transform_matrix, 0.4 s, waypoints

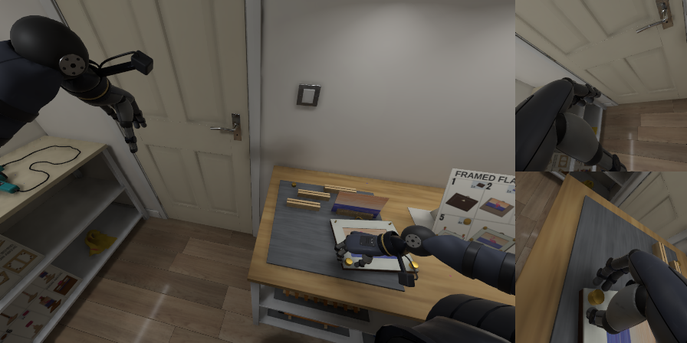R 311 -391 47, -1 -1 -100, 70 71 -1, 32, tips 14 24 125, 24 70 125, 6 70 126, -10 40 66, -21 39 59. L 610 142 441, 0 0 -100, -100 0 0, 96, tips 15 12 123, 21 -106 124, 4 -106 125, -13 -107 122, -28 -104 102. Base. Camera 131 -24 686, 72 -21 -66, -28 -96 0
right matrix: -0.714 0.700 -0.006 0.311 0.700 0.714 -0.010 -0.391 -0.002 -0.012 -1.000 0.047; gripper: 0.032; thumb: 0.014 0.024 0.125; index: 0.024 0.070 0.125; middle: 0.006 0.070 0.126; ring: -0.010 0.040 0.066; little: -0.021 0.039 0.059
left matrix: 0.005 -1.000 0.000 0.610 -1.000 -0.005 -0.001 0.142 0.001 0.000 -1.000 0.441; gripper: 0.096; thumb: 0.015 0.012 0.123; index: 0.021 -0.106 0.124; middle: 0.004 -0.106 0.125; ring: -0.013 -0.107 0.122; little: -0.028 -0.104 0.102
base: 0.000 0.000 0.000

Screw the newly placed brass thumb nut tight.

right matrix: -0.994 0.113 0.001 0.311 0.113 0.994 -0.002 -0.390 -0.002 -0.002 -1.000 0.047; thumb: 0.014 0.023 0.125; ring: -0.010 0.041 0.065
left matrix: 0.004 -1.000 0.000 0.609 -1.000 -0.004 -0.001 0.142 0.001 0.000 -1.000 0.441
